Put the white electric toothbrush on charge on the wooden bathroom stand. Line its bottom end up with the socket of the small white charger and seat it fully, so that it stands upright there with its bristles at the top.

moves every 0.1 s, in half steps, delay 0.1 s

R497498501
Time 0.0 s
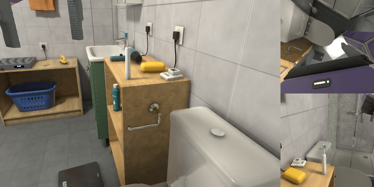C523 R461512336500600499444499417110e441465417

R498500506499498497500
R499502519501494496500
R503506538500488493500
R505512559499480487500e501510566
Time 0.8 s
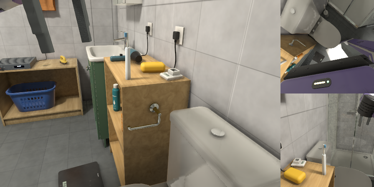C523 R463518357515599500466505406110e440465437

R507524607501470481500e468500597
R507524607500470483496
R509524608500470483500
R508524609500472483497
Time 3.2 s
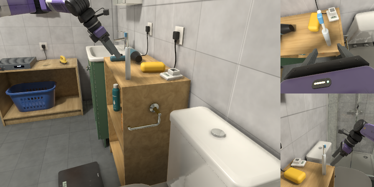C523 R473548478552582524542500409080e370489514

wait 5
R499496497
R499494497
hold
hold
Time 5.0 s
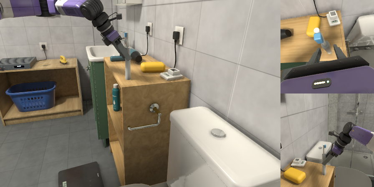C523 R487552483551582524542500409050e380493512

R511500502
hold
hold
R498496499501500498460
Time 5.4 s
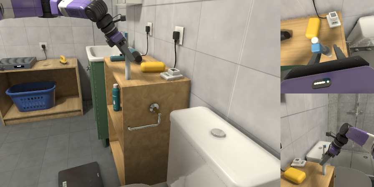C523 R490554484552582524542500409050e382493511

R498496499501500498460
R498498499500500500460
R498498499500500500475
hold
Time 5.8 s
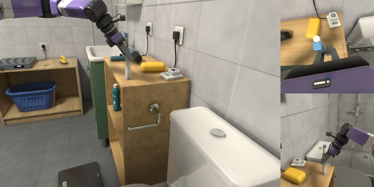C523 R490553484552582524542500409024e382493511

hold
hold
hold
R501486498
R499472497
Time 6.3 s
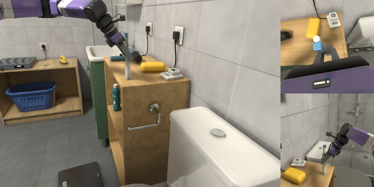C523 R490553484552582524542500409024e381494511

R499450497
R498438499e497458498
R499444502
R500462500
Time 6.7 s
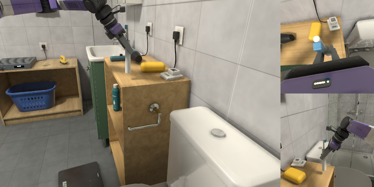C523 R490543484552582524542500409024e381488511

R499480497
R499492497
hold
hold
hold
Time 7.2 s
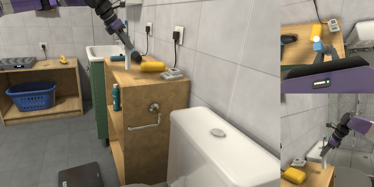C523 R490540484552582524542500409024e381485510

hold
R507498500
R522496503500498500500
R543496505500496500500
R559496509500496500500
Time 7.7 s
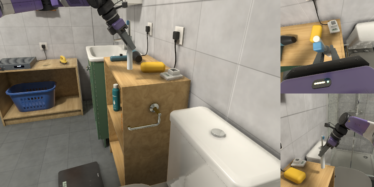C523 R493540484552582525543500410024e383485510

R575496510500496500500
R589496512501494498500
R596496512501494498500
R596494512501496498500
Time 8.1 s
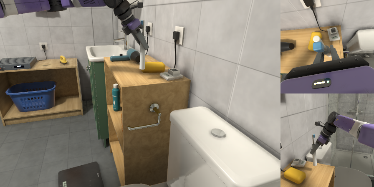C523 R511540487550582526547500412024e396486504

R595494514501496498500
R596494515501496498500
R595494514
R591496512501498498500
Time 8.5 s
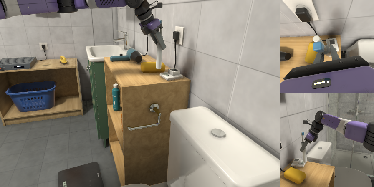C523 R532540490549583528549500413024e414488492

R580498511
R565502508
R543504505
R522506503
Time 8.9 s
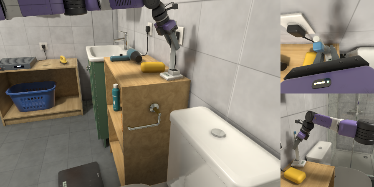C523 R549541492549583528550500413024e429490476

R508502503
hold
hold
hold
hold
